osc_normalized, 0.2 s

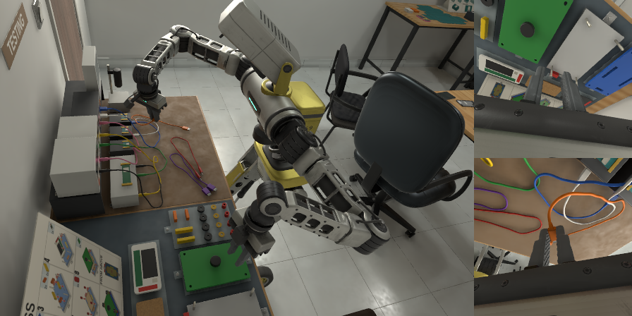R 411 -203 130, -16 -16 -97, 69 -72 0, 12. L 294 448 182, 25 7 -97, -26 97 0, 26. Base. Camera 523 797 902, -32 -65 -69, -94 30 15

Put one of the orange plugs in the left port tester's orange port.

[0.066, 0.092, 0.026, 0.000, 0.002, 0.399, 1.00, 0.000, 0.000, 0.000, 0.000, 0.000, 0.000, 0.52, 0.000, 0.000, 0.000]
